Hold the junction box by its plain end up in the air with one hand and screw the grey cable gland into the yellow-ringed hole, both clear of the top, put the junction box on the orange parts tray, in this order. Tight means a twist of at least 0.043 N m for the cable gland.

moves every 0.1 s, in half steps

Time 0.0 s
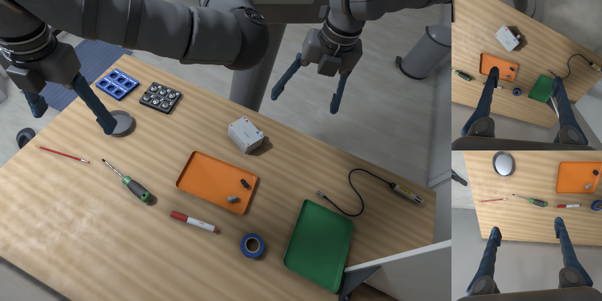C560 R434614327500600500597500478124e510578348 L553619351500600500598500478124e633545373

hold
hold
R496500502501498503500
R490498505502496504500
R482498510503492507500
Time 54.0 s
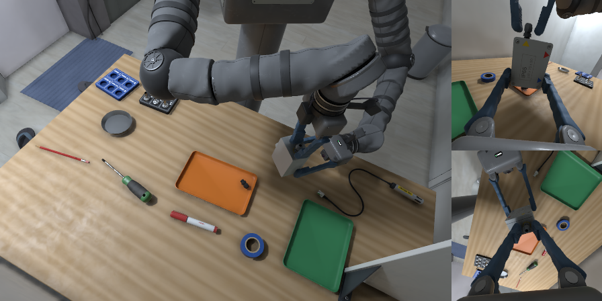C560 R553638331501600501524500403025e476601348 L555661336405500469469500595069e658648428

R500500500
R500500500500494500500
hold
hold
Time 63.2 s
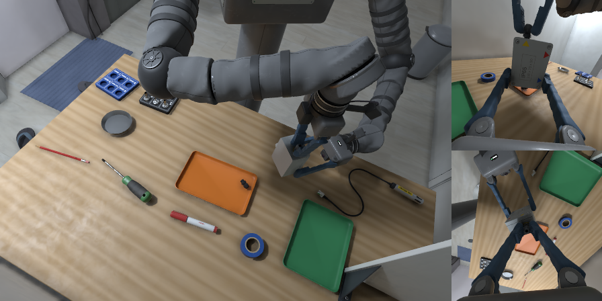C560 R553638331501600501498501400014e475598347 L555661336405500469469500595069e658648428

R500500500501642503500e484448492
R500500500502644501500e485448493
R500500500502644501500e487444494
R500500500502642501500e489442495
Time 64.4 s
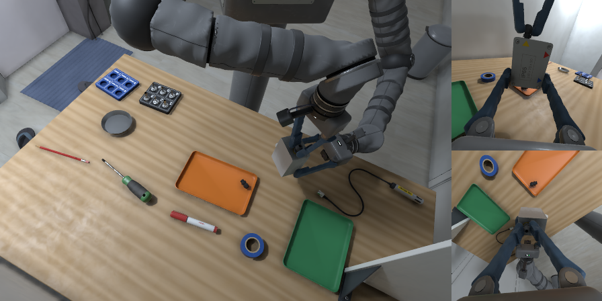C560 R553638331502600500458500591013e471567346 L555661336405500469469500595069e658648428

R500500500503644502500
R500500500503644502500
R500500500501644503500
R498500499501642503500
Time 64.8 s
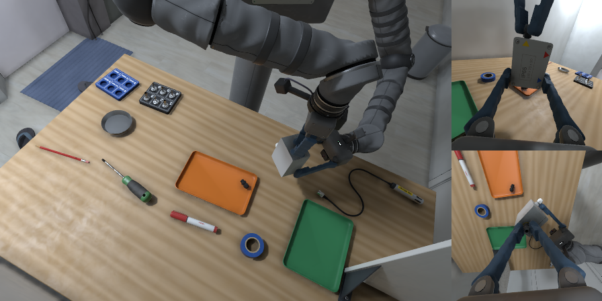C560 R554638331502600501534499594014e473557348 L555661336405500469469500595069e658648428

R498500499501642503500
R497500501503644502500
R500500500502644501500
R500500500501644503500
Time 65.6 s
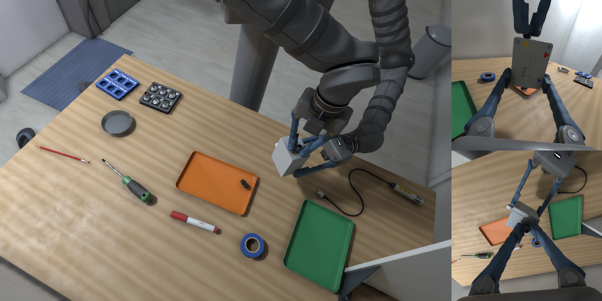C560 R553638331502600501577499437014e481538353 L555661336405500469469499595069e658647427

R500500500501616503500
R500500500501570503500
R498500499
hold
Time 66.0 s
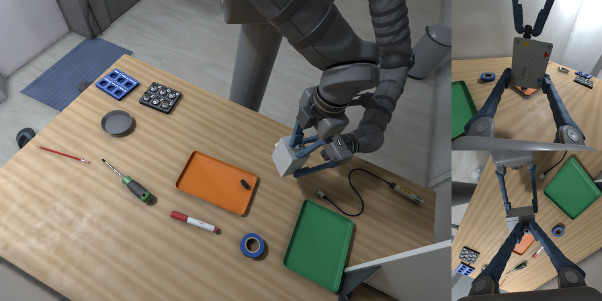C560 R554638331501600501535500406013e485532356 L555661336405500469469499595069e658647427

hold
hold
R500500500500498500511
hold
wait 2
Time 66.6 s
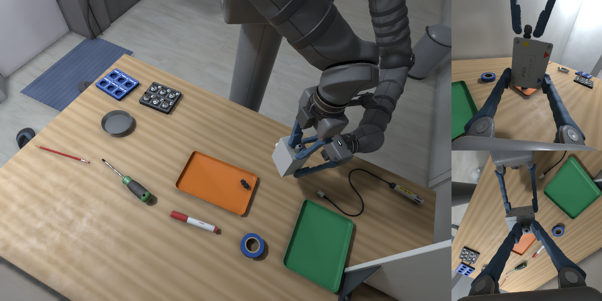C560 R553638331501600501535500406022e485532356 L555661336405500469469500595069e658648428

hold
hold
R500500500500474500500
R500500500498428499500
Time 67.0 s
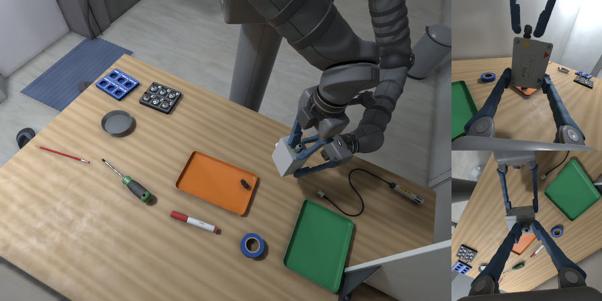C560 R554638331501600501544500410025e485533356 L555661336405500469469500595069e658648428

R500500500498388499500
R500500500498368499500
R500500500498362499500
R500500500499362497500
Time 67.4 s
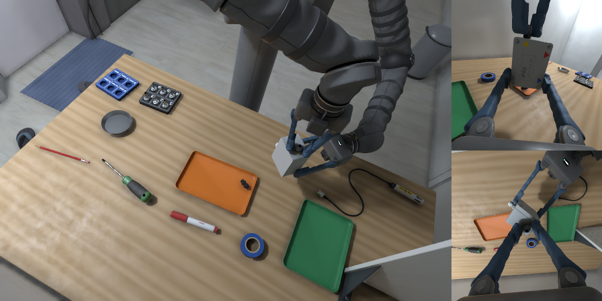C560 R553638331501600500595499470025e478542352 L555661336405500469469500595069e658648428

R500500500499362497500
R500500500498362499500
R500502500498360499500
R500502500498360499500
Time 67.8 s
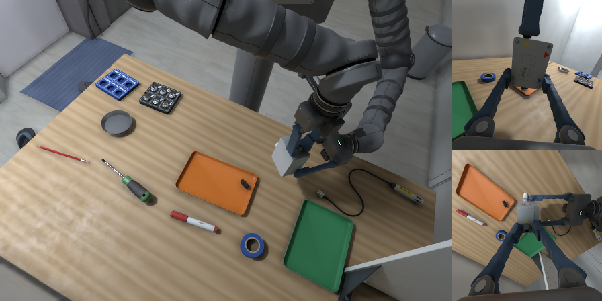C560 R553638331501600501584499554025e474553348 L555661336405500469469500595069e658648428

R500502500498360499500
R500500500498362499500
R500500500498362499500
R500500500499362497500
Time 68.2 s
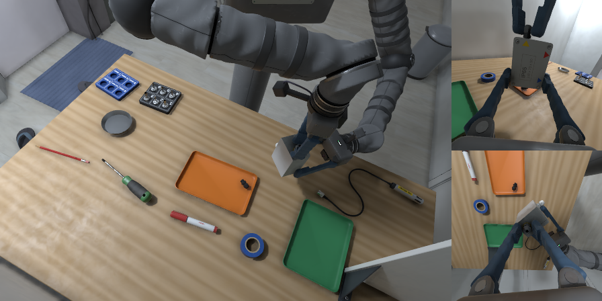C560 R553638331501600501524499597025e471563346 L555661336405500469469500595069e658648428

R500500500499360497500
R500500500498360499500
R500500500498360499500
R500502500498362499500
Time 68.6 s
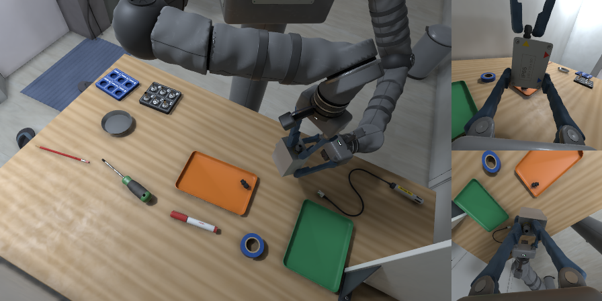C560 R553638331501600501432500574025e470573345 L555661336405500469469500595069e658648428

R500502500498362499500
R502502501498362496500
R502500501498360496500
R500500500498360499500
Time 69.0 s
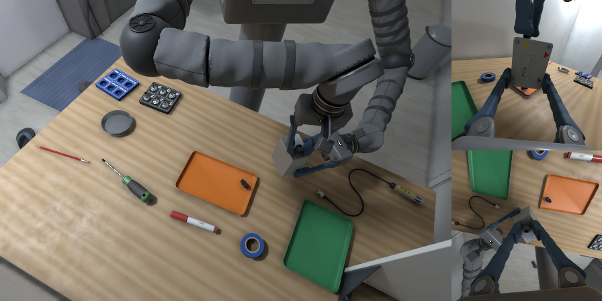C560 R553638331502600501400502496025e471583345 L555661336405500469469500595069e658648428

R500500500498360499500e511556505
R500500500498362499500e513560506
R500502500498388499500
R500502500498434499500
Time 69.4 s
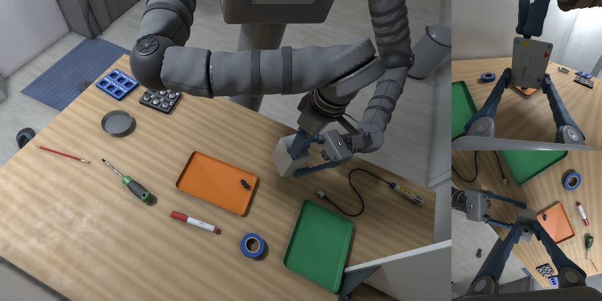C560 R553638331501600501432501427025e473593346 L555661336405500469469500595069e658648428

hold
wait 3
R500500500500500500486
hold
hold
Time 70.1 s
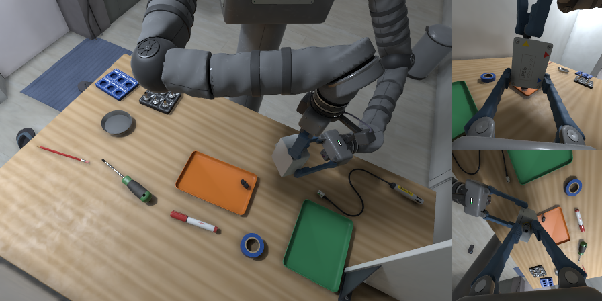C560 R553638331501600501436501423025e473594346 L555661336405500469469500595069e658648428

hold
hold
hold
hold
hold
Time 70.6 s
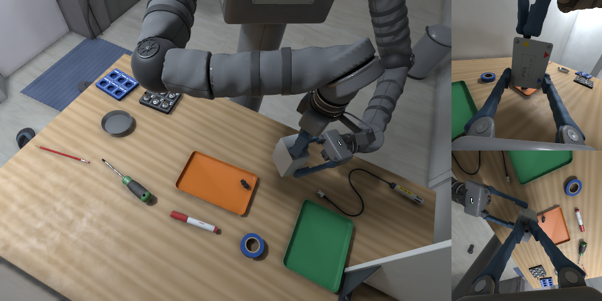C560 R553638331501600501436501423014e473594346 L555661336405500469469500595069e658648428

R500500500500526500496
R500500500502570501505
R500498500502608501500
R500498500502628501500
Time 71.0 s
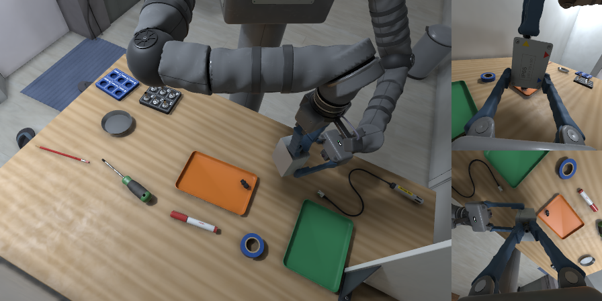C560 R553639331501600501414501450014e472589346 L555661336405500469469500595069e658648428

R500498500502634501500e490450496
R500500500502634501500
R500500500501634503500
R500500500502634504500
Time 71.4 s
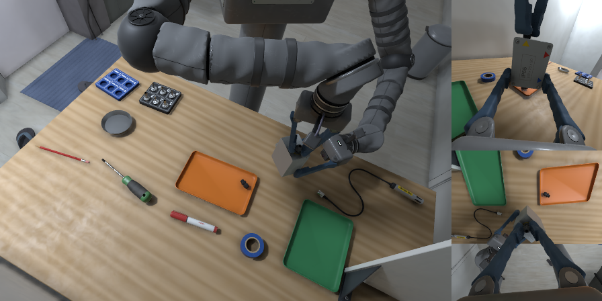C560 R553639331502600500405501531013e471580345 L555661336405500469469500595069e658648428

R500500500503634502500
R498500499502634501500
R498498499501636503500 L500498500498500499500
R500498500501636503500
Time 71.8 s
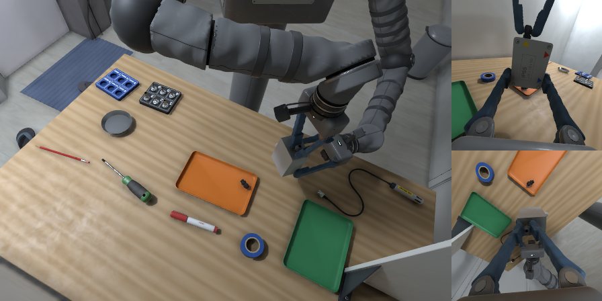C560 R553638331501600500470500595014e470570346 L555661336405500469469500595069e658648427

R500500500503634502500e507452504
R500500500502634501500e506454506 L500500500
R500500500502634501500
R500500500501634503500
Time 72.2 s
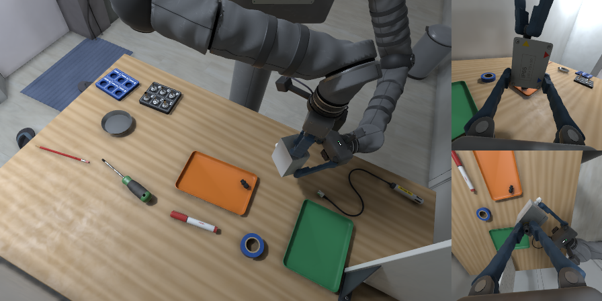C560 R553639331502600500542499591013e472561347 L555661335405500469469500595069e658647427

R499500502503634502500
R499500502503634502500
R498500499502634501500
R500500500501636503500
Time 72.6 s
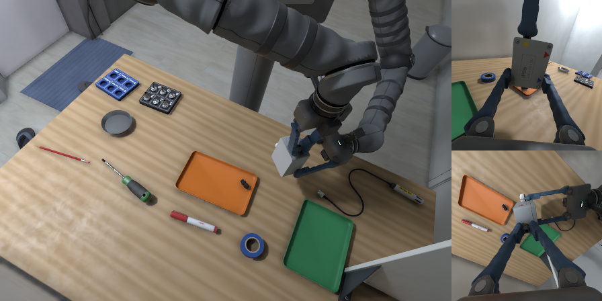C560 R553639331502600501598498519013e474551349 L555661336405500469469500595069e658648427

R500500500501636503500
R500500500501634503500
R500500500501634503500
R498500499502634501500
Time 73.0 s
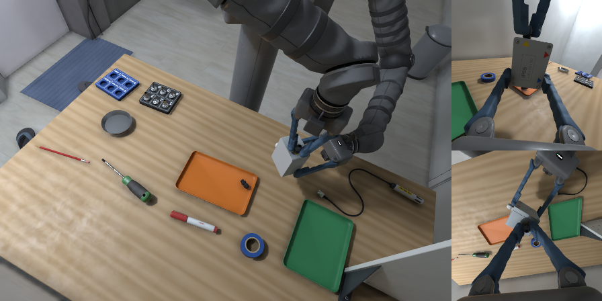C560 R553639331501600501580499440014e479541352 L555661336405500469469500595069e658648427

R498498499502610501500
R498500499502566501500
R500500500
hold
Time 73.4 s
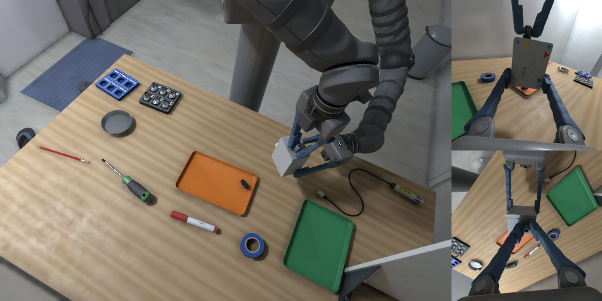C560 R553639331501600501551500414015e483535355 L555661336405500469469500595069e658647427

hold
R500500500500500500529 L500500500500498500500
hold
hold
hold
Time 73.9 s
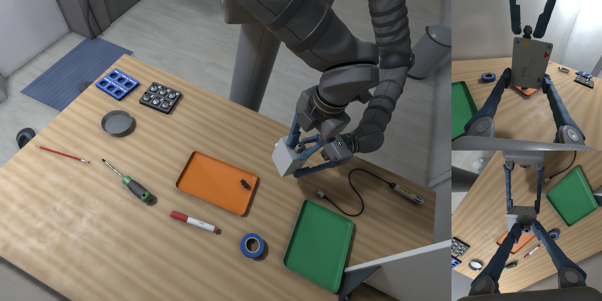C560 R553639331501600501551500414027e483535355 L555661336405500468468500595069e658648428

hold
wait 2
R500494500
R498486499
R493472500
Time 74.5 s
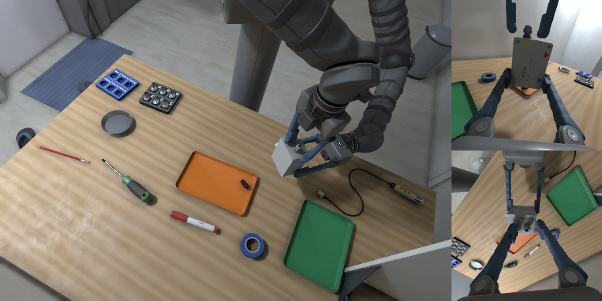C560 R553638331501600501551500414044e483534355 L555661336405500468468500595069e658648428

R481462500500496500500
R461460502500492500500
R436466505500488500500
R402476505500484500500 L491500499501502494500
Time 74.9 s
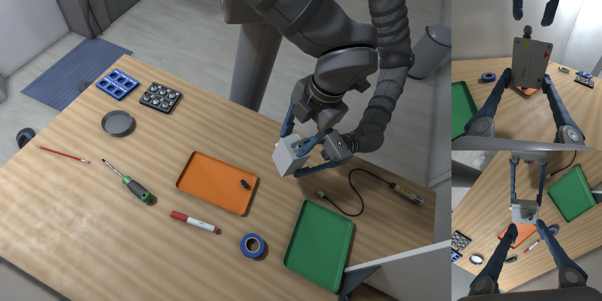C560 R547631331501600501554500416044e475531358 L555661336405500468468500595069e658648428

R378484506500478500500 L484502499501502484500
R365492508500476500500 L472504496501502472500
R367496509500476500500e364532533 L461506494501502461500
R374498508502476501500e372542535 L453506492502502452500
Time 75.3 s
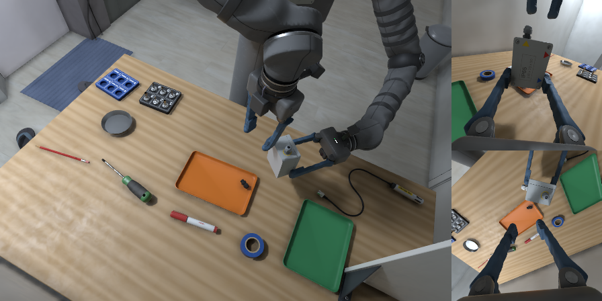C560 R524629332502600500565499424044e452533363 L551662335406514470470504595069e662641421

R381498505502478501500e380552538 L451506491502504447500
R384496505501478503500e388556543 L452504494503506446500
R383496507499478502500 L449506494504506441500e480376367
R378498506499478502500 L446506492504508437500e449396374
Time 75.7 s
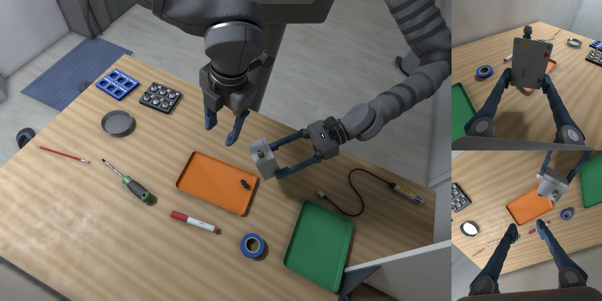C560 R503628333502600500575499434044e430543371 L541663334415545473476512596069e665620398

R371496506500476500500e398558573 L445506489505508435500e421410377
R363496508502476501500e401570579 L446506488507510436500e398408380
R361496507502476501500 L444506488508512434500
R361498507501476503500 L441504489509514433500
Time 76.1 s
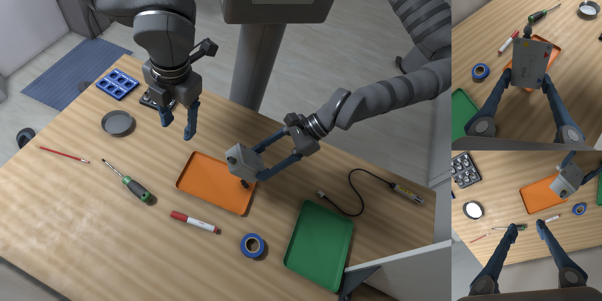C560 R482627335502600500583498445044e412554386 L532664333434573479487516598069e648603377

R361496507499474502500 L442504492509514433500
R358496508499474502500 L443504493511516434500
R361496507500474500500 L445504494513516437500
R368496507500476500500 L447508495514516440500
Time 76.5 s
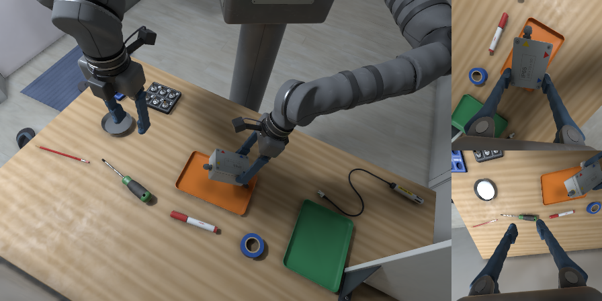C560 R456627336502600500591498459044e400566402 L522666331468594490502512599069e616585362

R379496504501478503500 L455522496512514451500
R395496505501482503500 L466534498509510463500
R423498502501486503500 L479546499506506480500
R452498501499492502500 L490548501
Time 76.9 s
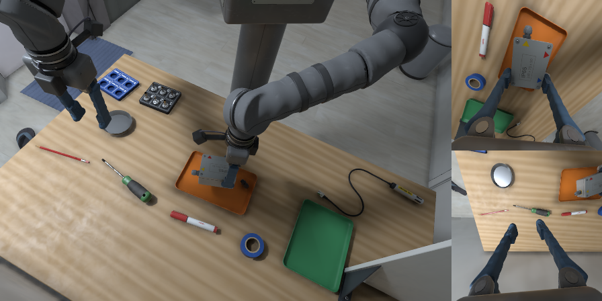C560 R435626337502600501596498471044e397573411 L514670330496600499512502599069e589582363

R478498501499496502500 L497542501499502497500
L501530498
R497500501
hold
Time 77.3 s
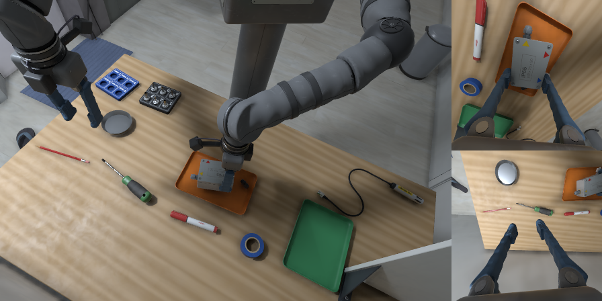C560 R430626338502600501597499474044e396574413 L514677330499600499514501599069e587586364

L500500500
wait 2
L500504500
L500510500
L500516500
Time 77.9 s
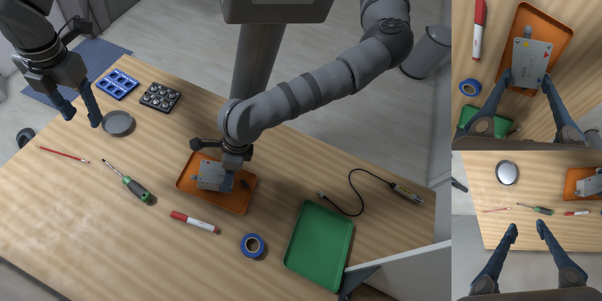C560 R430626338501600501597499474044e396574413 L514678330499600499514501599069e587586364

L500520500
L500518500
L500516500
L500510500
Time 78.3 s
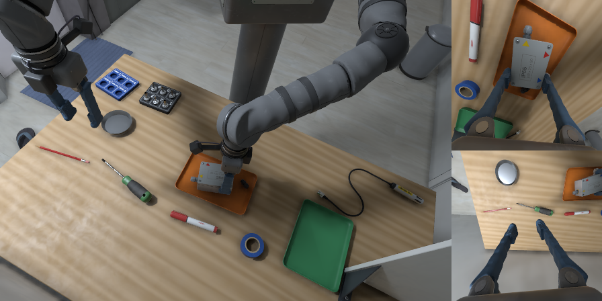C560 R430626338501600501597499474044e396574413 L514681330499600499514501599069e586589364

L500508500
hold
hold
L500502500499500502523
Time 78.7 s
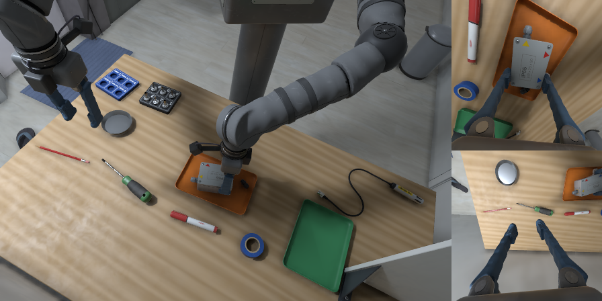C560 R430626338501600501597499474044e396574413 L514682330499600499514501599069e585589364

L500500500
hold
hold
L500494500
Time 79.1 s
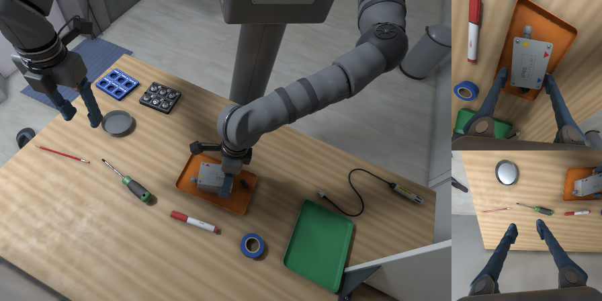C560 R430626338501600501597499474044e396574413 L514682330499600499514501599092e586589364

L500484500
L500470500
L502458501
L506444509
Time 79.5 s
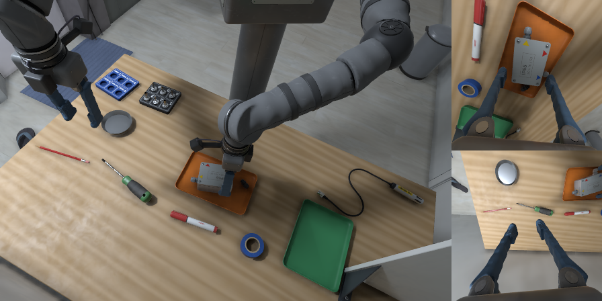C560 R430626338501600501597499474044e396574413 L514678330498600499514502599092e587586363

L514432518
L525424535
L534422547
L539428555
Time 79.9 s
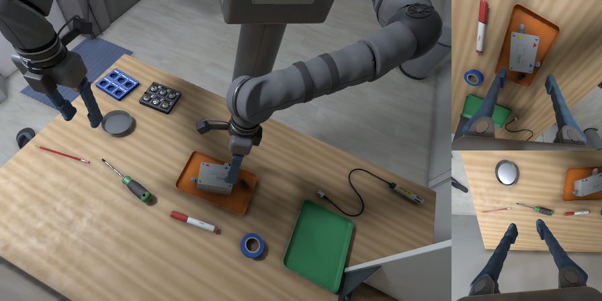C560 R430626338501600501597499474044e396574413 L517666334498600498514502599092e595576362

L540438553e558458498
L532454544
L523470531
L511486516
